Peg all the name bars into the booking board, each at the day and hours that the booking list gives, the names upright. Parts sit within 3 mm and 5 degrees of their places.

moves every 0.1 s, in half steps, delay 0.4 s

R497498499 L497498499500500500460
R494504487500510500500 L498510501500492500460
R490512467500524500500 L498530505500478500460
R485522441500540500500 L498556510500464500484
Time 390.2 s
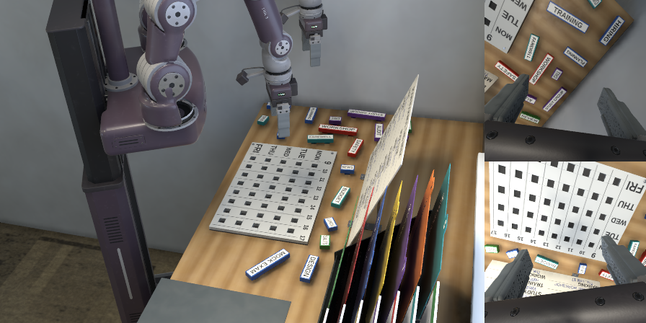C536 R506726599500600500486500599094e480606587 L534720677500600500486500599094e484614670

R483528420500554500500 L498574512500452500500
R477534407500566500500 L497586512500442500500
R477538401500572500500 L497592514501438497500
R476538399497572499500 L496596517501436497500
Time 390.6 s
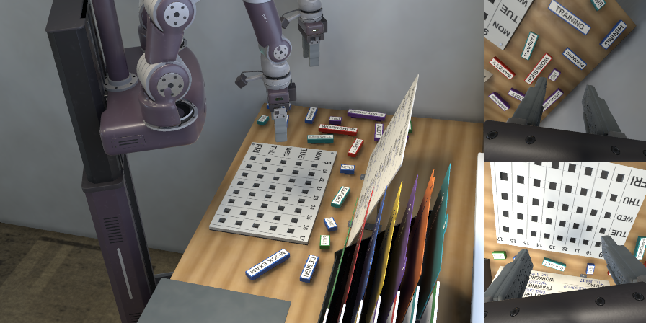C536 R505728595500600500498500600094e480607586 L534725677500600500476500597042e485616671

R475538397497572499500e520532426 L496596517501436497500e524540509
R473540398498572501500 L496592517502436499500
R475540397500572500500 L497586514500440500500
R476540399499574498500 L498568512499450498500
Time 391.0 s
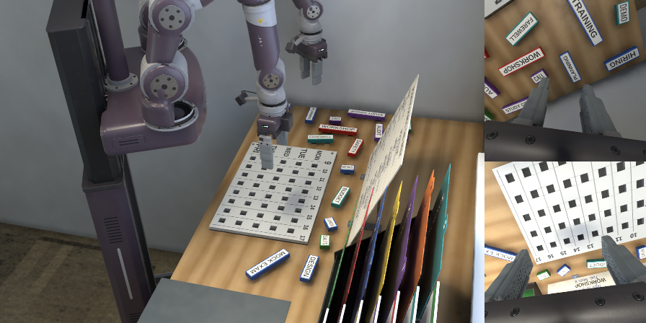C536 R501737573500600501551499586094e487612571 L534746681500600500434500575043e495631675

R472542401499574498500 L497548508501460497500
R472542401499572498500 L498526505501476497500
R473544403499574498500
R476542408499572498500 L498500501500498500500
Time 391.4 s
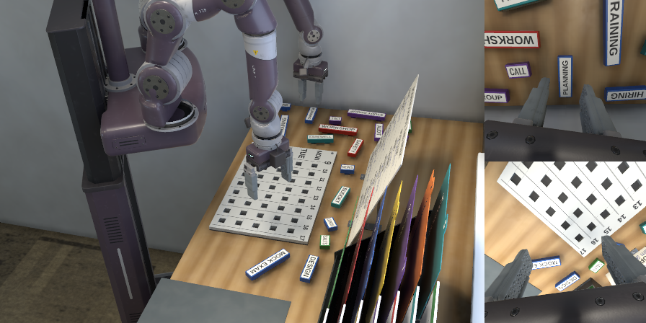C536 R497744553499600500584500554094e488617558 L533763684499600500410499544043e500642677

R477538416497568499500
R481530432497558499500
R486522452498544501500
R491512474498528501500
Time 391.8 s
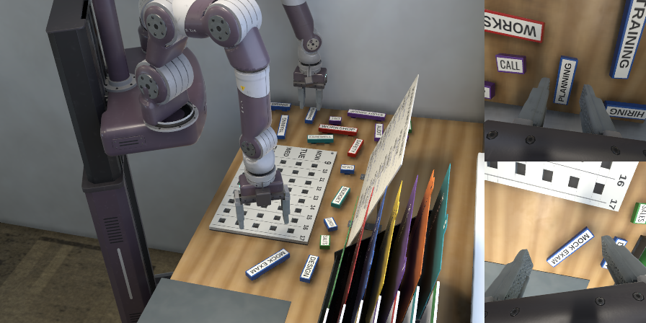C536 R492754530500600501600500497094e483628536 L533768684500600500405500530043e502648678

R494504492
R496500500497502499500
hold
hold
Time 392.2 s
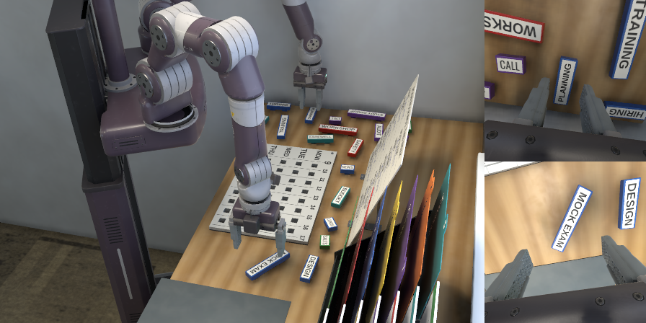C536 R490758519500600501594501466094e483632526 L533768684500600500405500530043e502648678

hold
hold
hold
R499496503 L496498502
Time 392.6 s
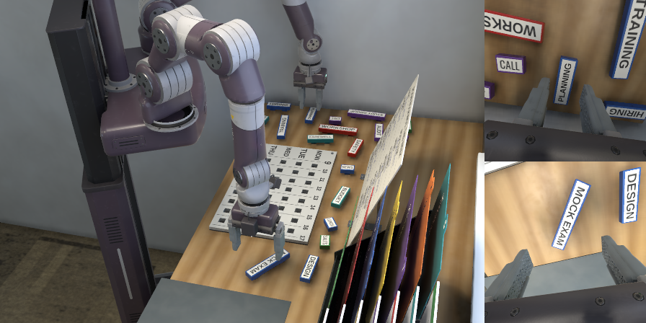C536 R489759518500600500593500463094e483633524 L533768684500600500405500530043e502648678

hold
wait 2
L501520502
L503542503499500498500
L501542502
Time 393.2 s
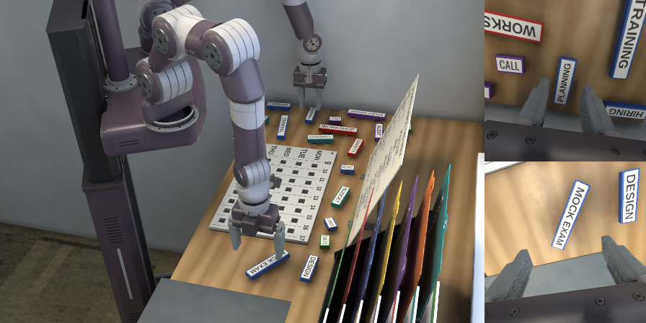C536 R489758518500600500593500463094e483633524 L533768684500600500405500530043e502648678

L499526503
L498510501
hold
hold
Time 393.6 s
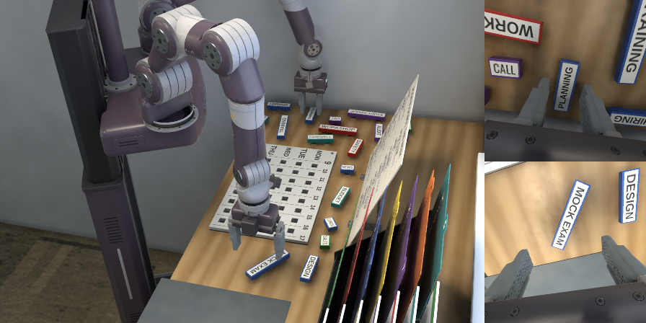C536 R489758518500600500593500463094e483633524 L534774685500600500405500530043e503653679

L498500501500500500460
L498500501500500500460
L498498501500500500465
hold
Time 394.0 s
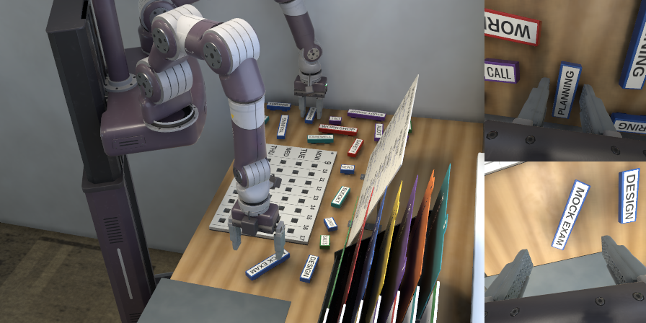C536 R489758518500600500593500463094e483633524 L534776685500600500405500530043e504656679

L498494501
L497478499
L493458494
L480450478
L461456460
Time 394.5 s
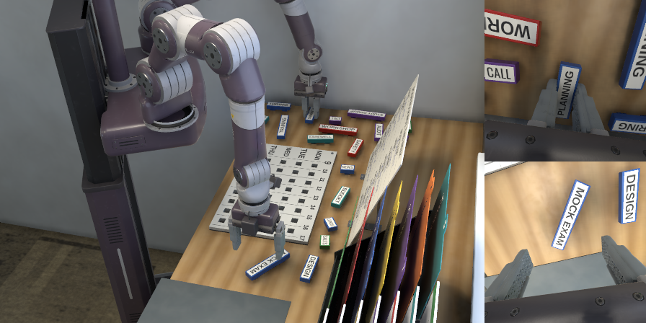C536 R489758518500600500593500463094e483633524 L534776685500600500405500530024e504656679

L443472438
L432484423
L427494416
L425498417
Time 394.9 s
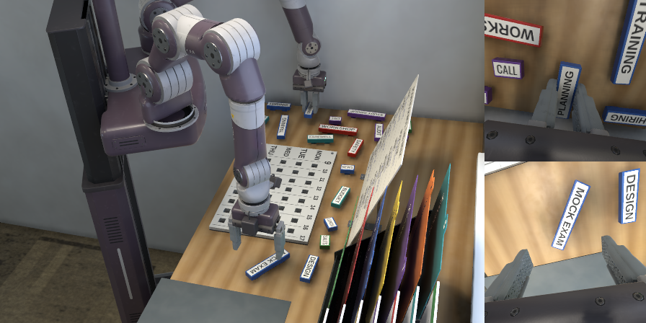C536 R489758518500600500593500463094e483633524 L532769683501600500405501530024e502648677

L425498417
L425498417
L425500417
L427500416e471498417
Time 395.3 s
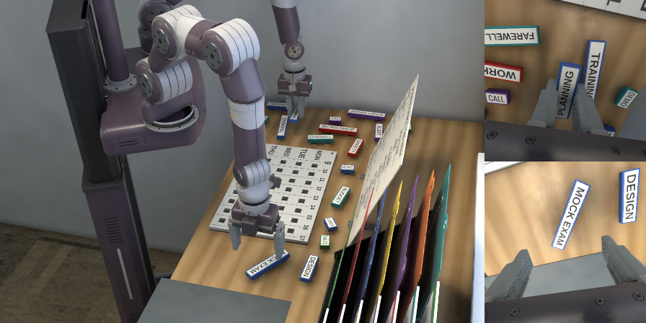C536 R489758518500600500593500463094e483633524 L519765667501600500405501530024e499641666

L429498415e465498413
L429498417e460500413
L438508431e465508424
L451516447e474518439
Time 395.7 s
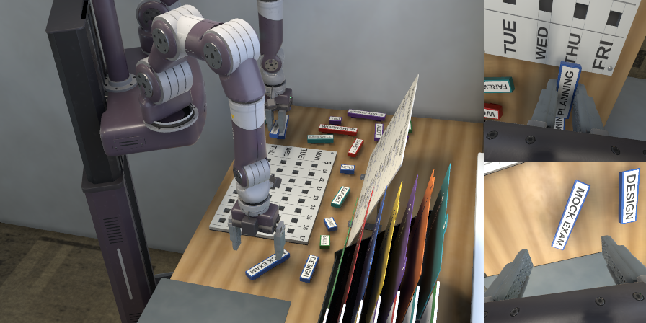C536 R489758518500600500593500463094e483633524 L503765649501600500405501530024e496638651

L469522468e487524460
L485524485
L494516496
hold
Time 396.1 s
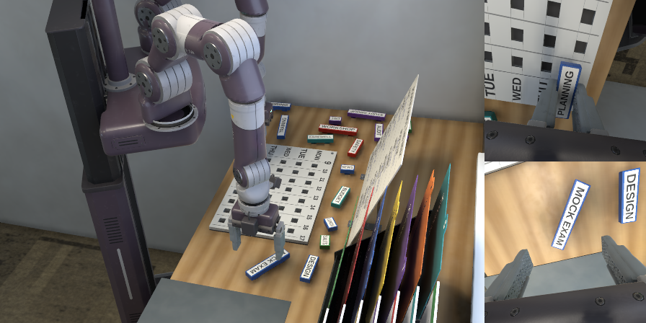C536 R489758518500600500593500463094e483633524 L489766632501600501405500530024e488639632

L498500501
hold
L498500501
L497508499
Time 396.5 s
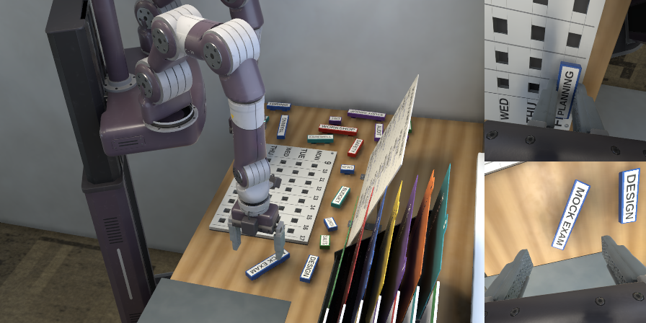C536 R489758518500600500593500463094e483633524 L485770628500600500405500530024e486643627

L497514497
L497516499
L498514501
L499512503
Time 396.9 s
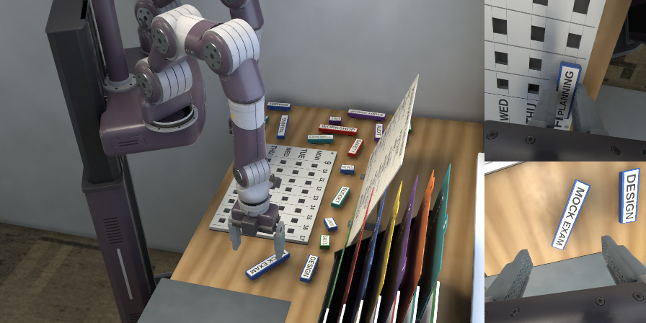C536 R489758518500600500593500463094e483633524 L485771627500600500405500530024e486643627

L498510501
L498506501
L498502501
hold
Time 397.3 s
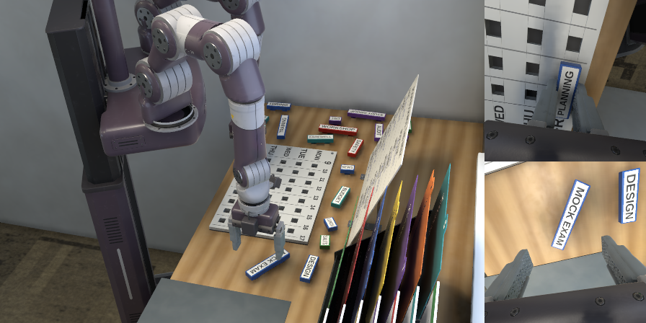C536 R489758518500600500593500463094e483633524 L485774627500600500405500530024e487647626

hold
L498498501
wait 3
L498500501500500500511
hold
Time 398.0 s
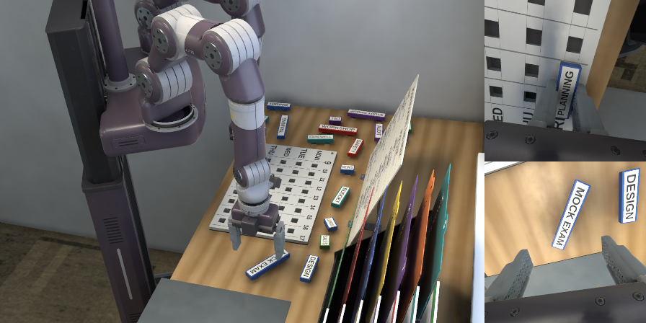C536 R489758518500600500593500463094e483633524 L485775627500600500405500530024e487648625

hold
L499498503
L499490503
L500472504
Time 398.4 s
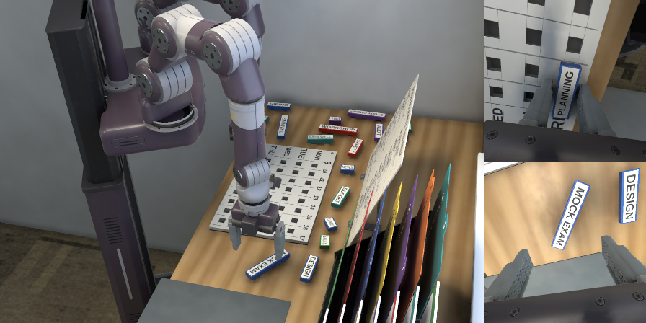C536 R489758518500600500593500463094e483633524 L485775627500600500405500530035e487648625

L502460514500494500500
L508462534500480500500
L516474556500464500533
L523488579500450500500
L529496592500440500500
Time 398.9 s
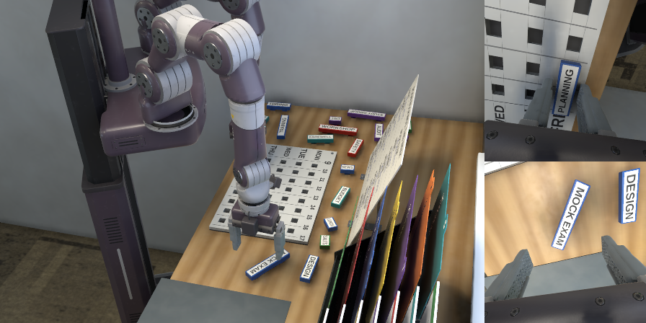C536 R489758518500600500593500463094e483633524 L485773627500600500405500530035e487646626

L529498598502436499500
L529500598502436499500
L529500598502436499500
L529500597502438499500
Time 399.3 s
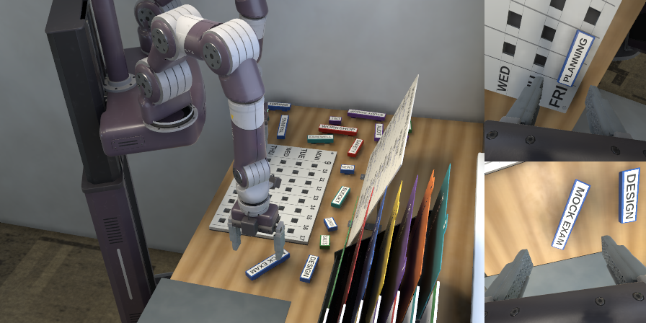C536 R489758518500600500593500463094e483633524 L489767641500600499400500501068e492640643

L529498598502436499500
L529498598503436501500
L531498598502436499500
L530500594502438499500
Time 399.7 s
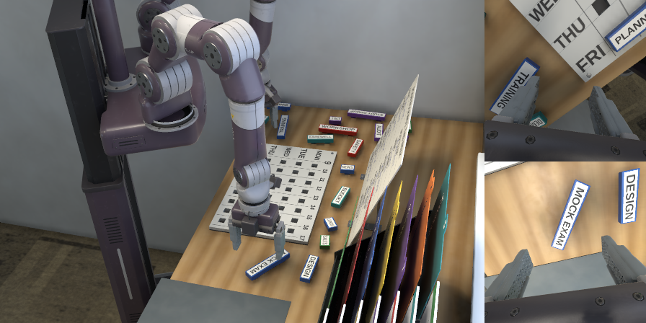C536 R489758518500600500593500463094e483633524 L495767659500600499408500461068e496640659

L525502587500440500500
L519504575502446499500
L513508555502458499500
L509510535502472499500
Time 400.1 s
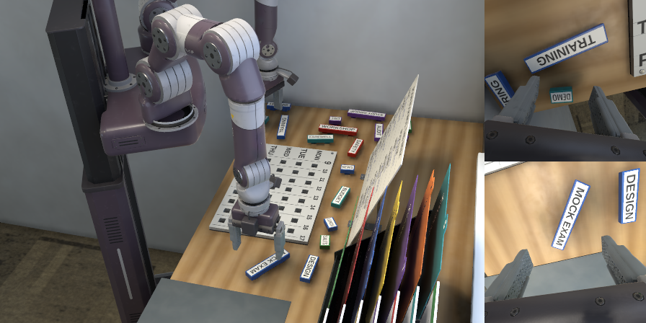C536 R489758518500600500593500463094e483633524 L502767680500600500435500424068e495640678

L505504517502486499500
L500500504
hold
hold
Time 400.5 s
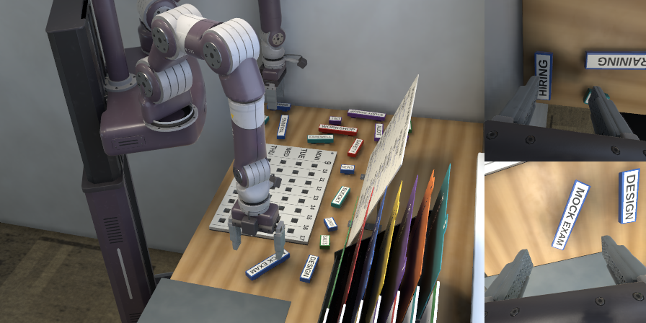C536 R489758518500600500593500463094e483633524 L507767695500600499469499405068e494641690

L502520504
L502540506
L500538504
L499524503
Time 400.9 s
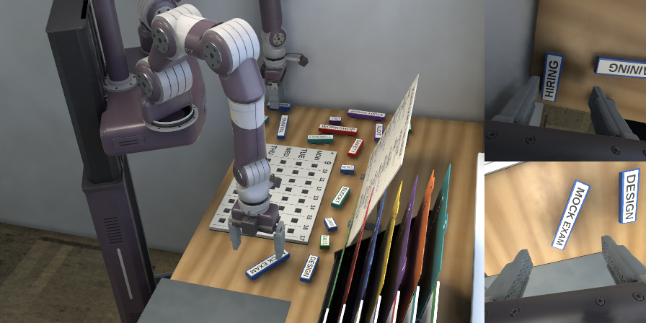C536 R489758518500600500593500463094e483633524 L507768697500600500475500403068e494642692

L498512501
L498506501500500500460
L500500500500500500460
L500500500500500500460
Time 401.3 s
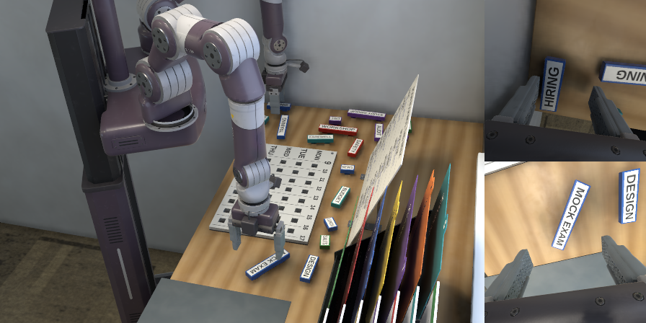C536 R489758518500600500593500463094e483633524 L508774698500600500475500403068e496648693

L498500501499500498471
hold
L498500501500500500500
L498496501
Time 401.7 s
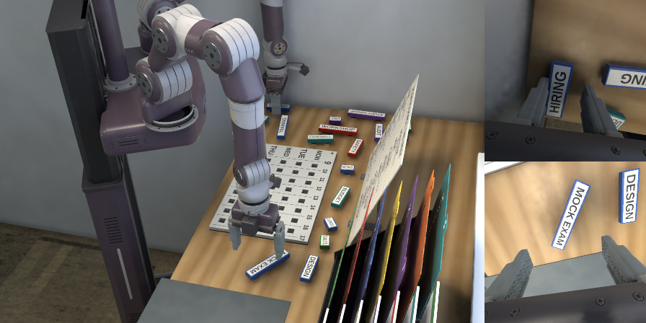C536 R489758518500600500593500463094e483633524 L508776698499600500475500403030e497650693

L497478499
L497458493500502500500
L497452468500514500500
L496456445500530500500
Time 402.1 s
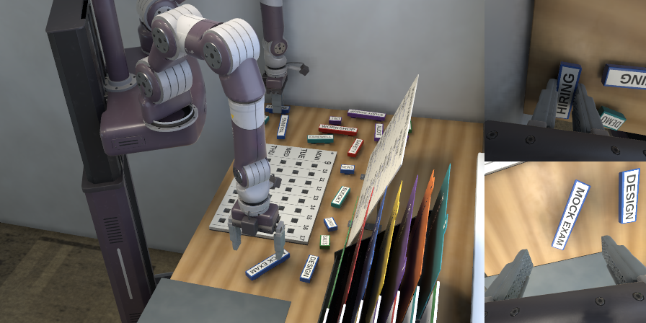C536 R489758518500600500593500463094e483633524 L508776698500600500474500403024e497650693

L495470417500544500500
L493484398500554500500
L492494390500560500500
L489500389500560500500
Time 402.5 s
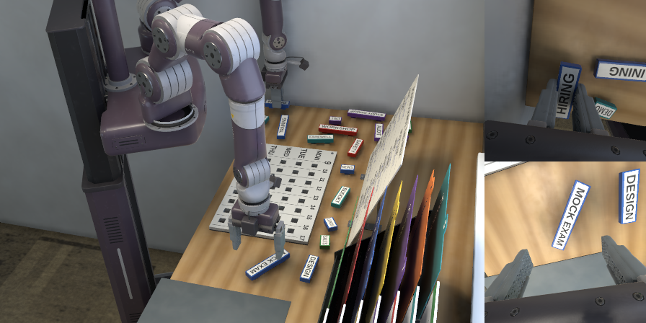C536 R489758518500600500593500463094e483633524 L508769695500600500471500404024e495643690

L486502388500560500500
L486502388500560500500
L486502388500560500500
L486504388498560501500
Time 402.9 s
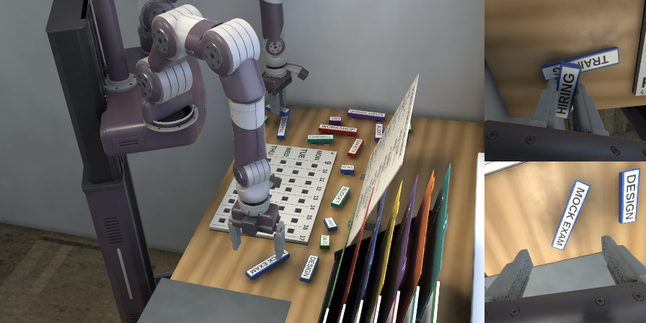C536 R489758518500600500593500463094e483633524 L508765672500600501434501425024e495639668

L486504388498560501500
L487502390498560501500
L489502389497562499500
L491502393497560499500
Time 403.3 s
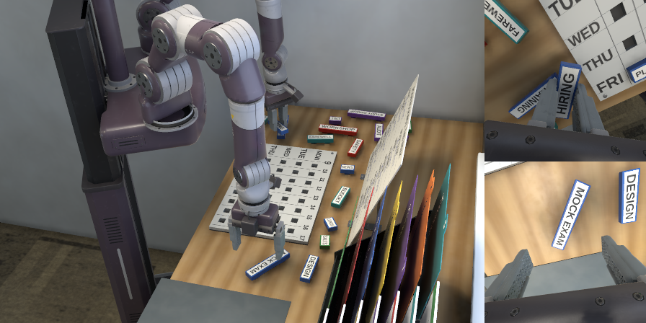C536 R489758518500600500593500463094e483633524 L506765651500600501410501456024e493639653

L493508407498552501500
L492516427498540501500
L495522454498526501500
L497524477498512501500
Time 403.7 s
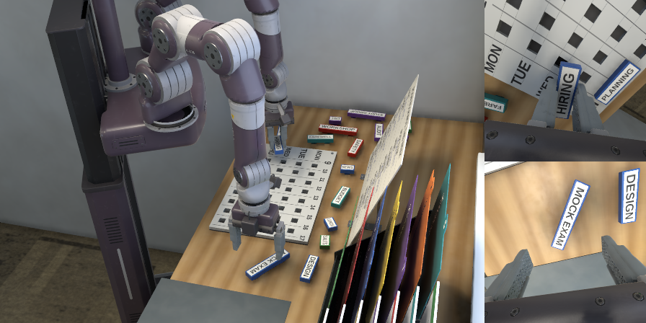C536 R489758518500600500593500463094e483633524 L505765628501600501400501498024e491640634

L499516492
hold
hold
hold
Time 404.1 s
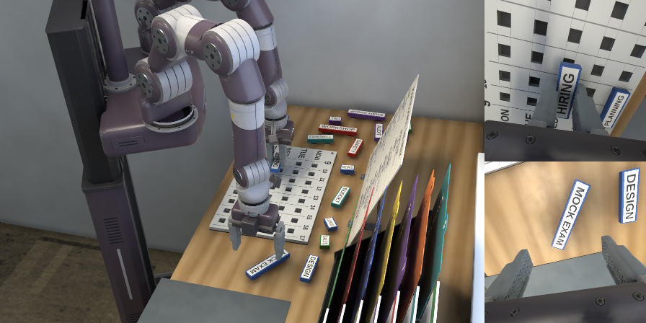C536 R489758518500600500593500463094e483633524 L504768612500600501404500528024e487644623

L498506501
L498512501
L496514502
L497512503
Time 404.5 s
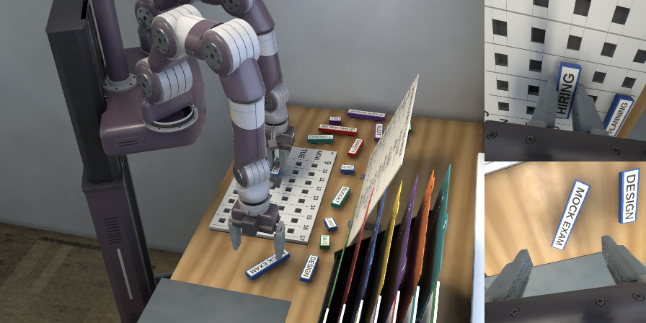C536 R489758518500600500593500463094e483633524 L504771610500600500404500529024e487646622

L499512503
L498512501
hold
L498502501
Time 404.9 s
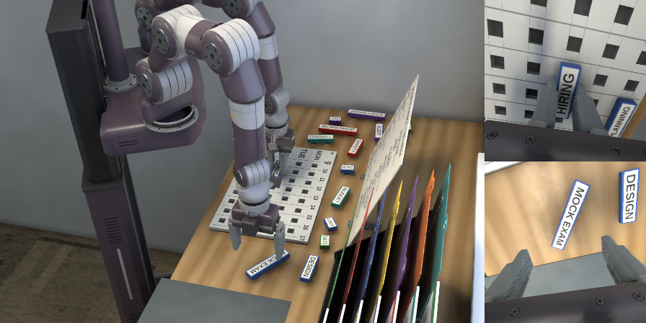C536 R489758518500600500593500463094e483633524 L504774610500600500404500529024e488649621

hold
hold
L498498501
hold
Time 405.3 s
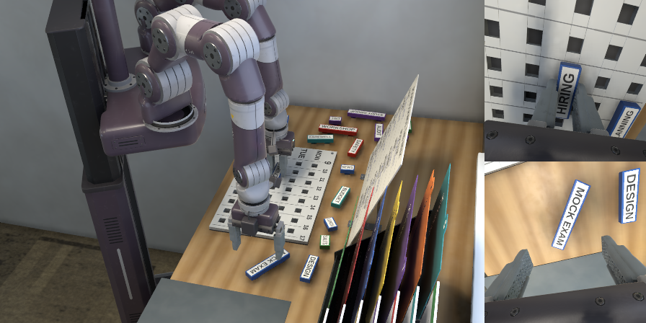C536 R489758518500600500593500463094e483633524 L504775610500600500404500529024e488650621

hold
hold
L498498501500500500511
hold
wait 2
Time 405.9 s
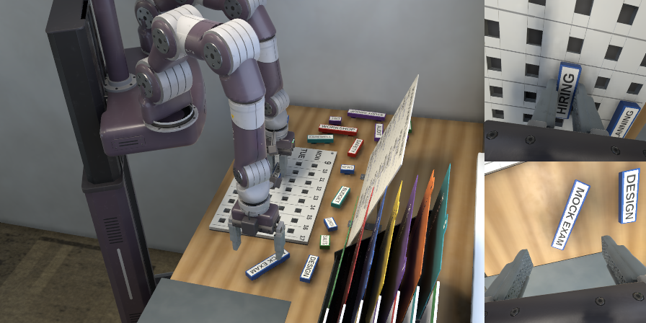C536 R489758518500600500593500463094e483633524 L504775610500600500404500529024e488650621

L499492503
L498474505
L498460516
L502462534
L505472557500498500507
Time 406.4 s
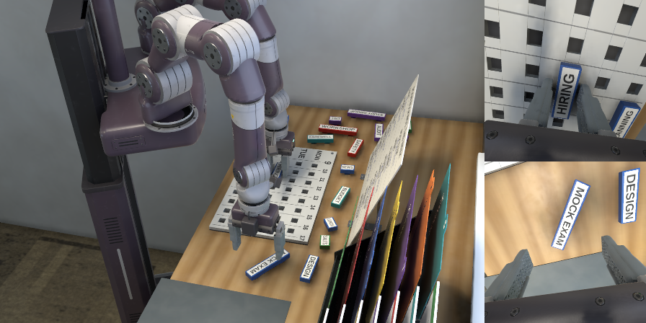C536 R489758518500600500593500463094e483633524 L504775610500600500404500530035e488650621

L508486579500494500500
L507496593500494500500
L508500599500494500500
L508500599500494500500
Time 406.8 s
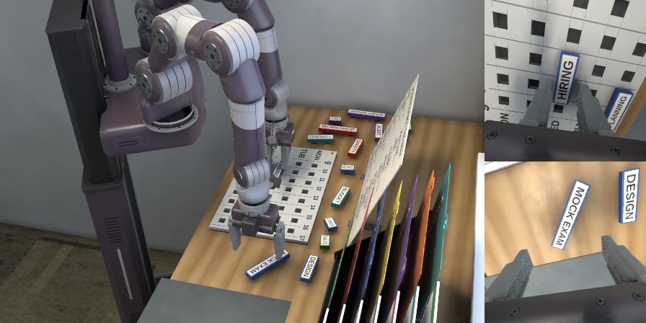C536 R489758518500600500593500463094e483633524 L504768614500600500404500530035e488644624

L510498598500494500500
L510498598500494500500
L511498600500494500500
L512500597500494500500
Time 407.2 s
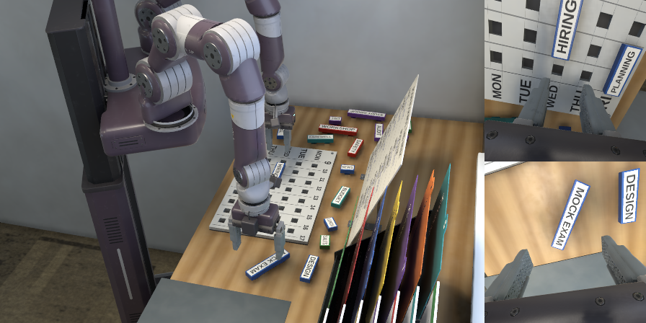C536 R489758518500600500593500463094e483633524 L506767632500600500403500526042e493641637

L510500589500494500500
L509500577500494500500
L508504558500496500500
L507506536
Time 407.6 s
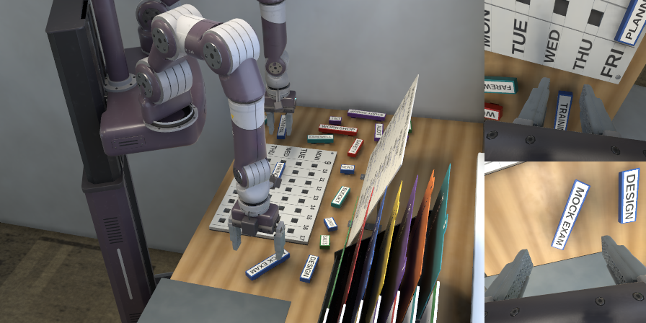C536 R489758518500600500593500463094e483633524 L508767653500600500402500521042e497640654

L503504518500498500500
hold
hold
L500520500
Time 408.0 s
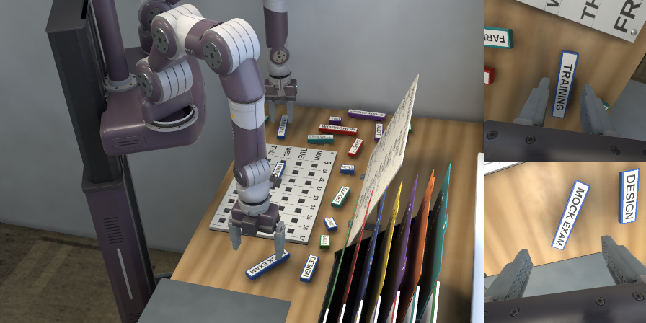C536 R489758518500600500593500463094e483633524 L510768669500600500402500518042e499641668

L499540498
L498540501
L498526501499500498460
L498512501499500498460
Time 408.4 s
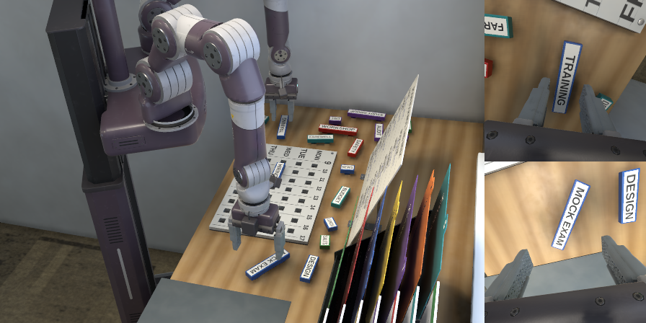C536 R489758518500600500593500463094e483633524 L511768671500600500401500517042e499644670

L496502502499500498475
hold
L498500501
L499482498
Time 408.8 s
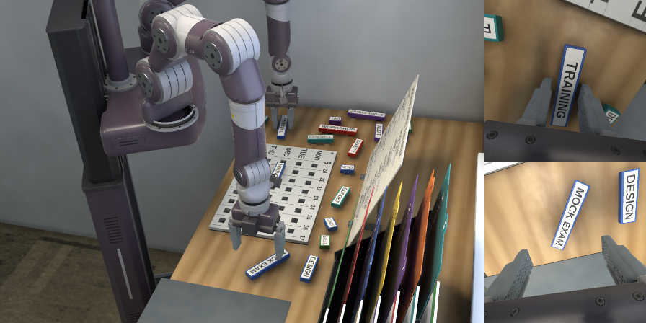C536 R489758518500600500593500463094e483633524 L511776671500600500401500517025e501649670

L499462492500504500500
L500452474500524500500
L499456452500548500500
L501468426500570500500e488474438
